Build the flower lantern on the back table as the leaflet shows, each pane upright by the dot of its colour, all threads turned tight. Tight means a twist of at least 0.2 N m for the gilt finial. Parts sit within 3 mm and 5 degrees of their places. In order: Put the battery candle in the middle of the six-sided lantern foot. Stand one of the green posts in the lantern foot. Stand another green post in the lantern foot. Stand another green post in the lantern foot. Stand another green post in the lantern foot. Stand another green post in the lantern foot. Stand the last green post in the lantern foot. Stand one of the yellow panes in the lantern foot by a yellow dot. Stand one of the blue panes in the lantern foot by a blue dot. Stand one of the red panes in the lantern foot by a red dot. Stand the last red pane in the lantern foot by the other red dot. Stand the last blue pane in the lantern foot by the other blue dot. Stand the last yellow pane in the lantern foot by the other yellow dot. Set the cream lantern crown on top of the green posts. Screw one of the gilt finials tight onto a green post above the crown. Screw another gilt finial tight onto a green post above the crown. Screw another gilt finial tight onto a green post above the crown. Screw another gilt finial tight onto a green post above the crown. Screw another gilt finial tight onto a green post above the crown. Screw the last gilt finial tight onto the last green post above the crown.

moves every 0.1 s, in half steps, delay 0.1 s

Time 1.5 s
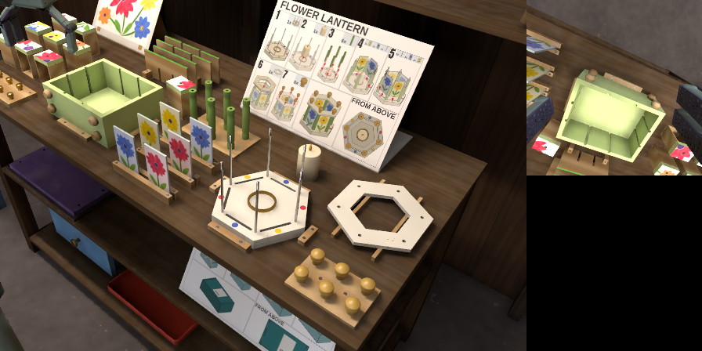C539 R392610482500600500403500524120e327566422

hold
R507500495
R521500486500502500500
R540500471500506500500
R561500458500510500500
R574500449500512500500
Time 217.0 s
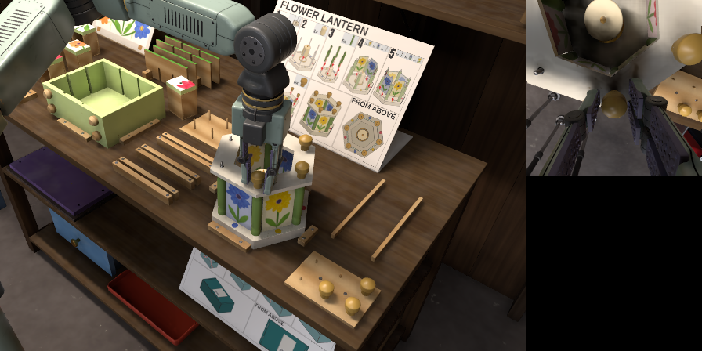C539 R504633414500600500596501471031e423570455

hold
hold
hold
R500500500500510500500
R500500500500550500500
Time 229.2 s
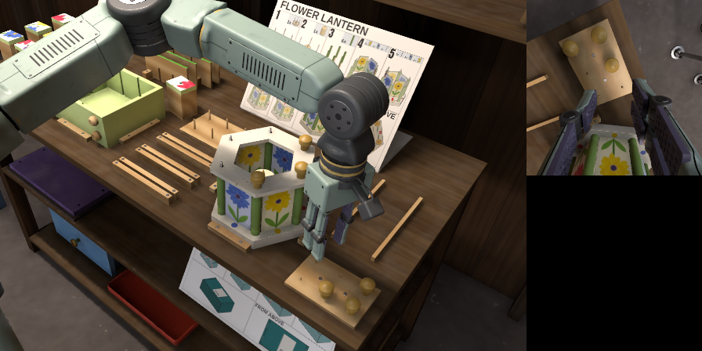C539 R532641385499600500417500444038e458573435

R508558491499460499500
R504544496
R500526497
R501508499501500499500
hold
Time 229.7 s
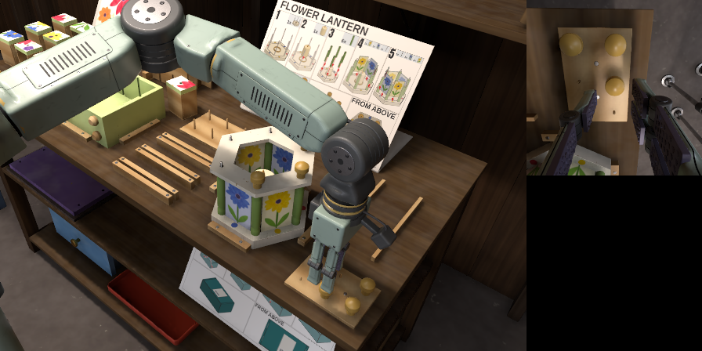C539 R535655383500600500440499420038e461578433

hold
R500510500
R500524500
R501540499
R501548499
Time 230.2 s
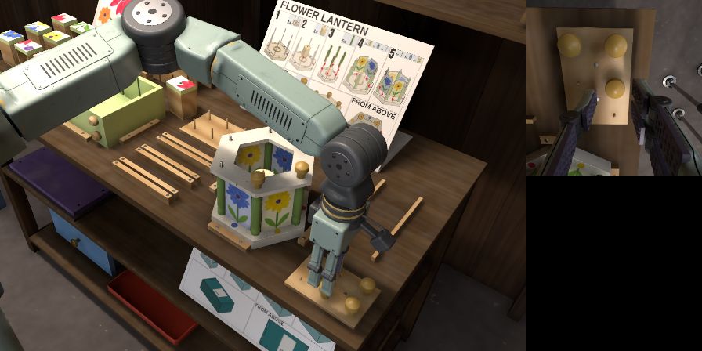C539 R535657383500600500440500420038e462579433

R500540500
R500530500
R500516500
hold
hold
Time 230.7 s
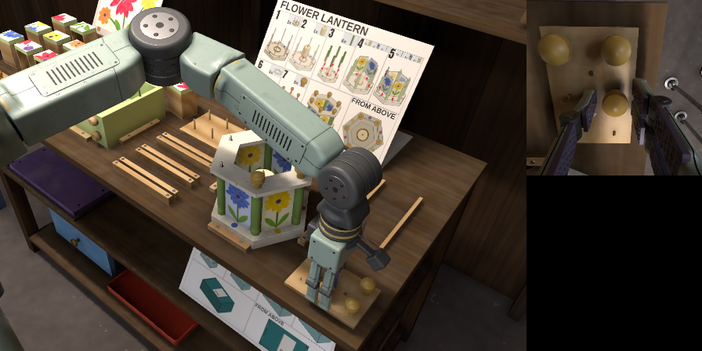C539 R535666382500600500440500420038e463584433

R500500500500502500462
hold
hold
hold
hold
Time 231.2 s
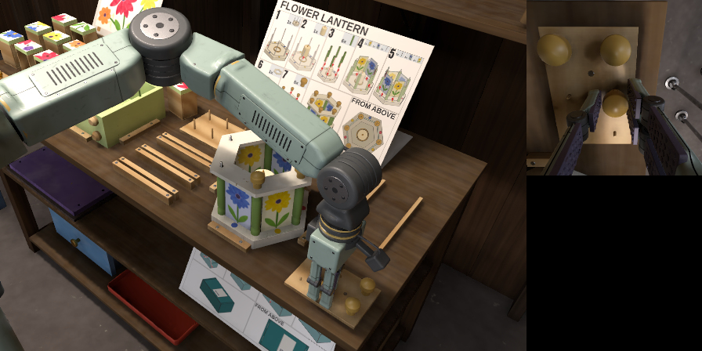C539 R535666382500600500439500421024e463584433

hold
hold
hold
hold
hold
R500482500
